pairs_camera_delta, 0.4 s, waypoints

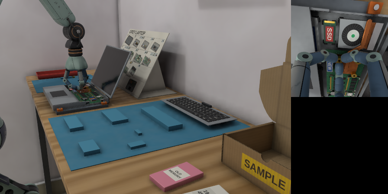R -298 -34 1274, 1 96 28, 100 -1 0, 9, tips 0 -13 132, 11 6 132, -12 6 132. Base. Camera 345, -2 -96 -28

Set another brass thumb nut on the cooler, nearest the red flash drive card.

position x=+0 y=+6 z=+2 grip=-9 thumb thumb_x=+0 thumb_y=+2 thumb_z=-2 index index_x=-3 index_y=-2 index_z=-2 middle middle_x=+4 middle_y=-2 middle_z=-2 | base forward=+0 left=+0 turn_left=+0.0
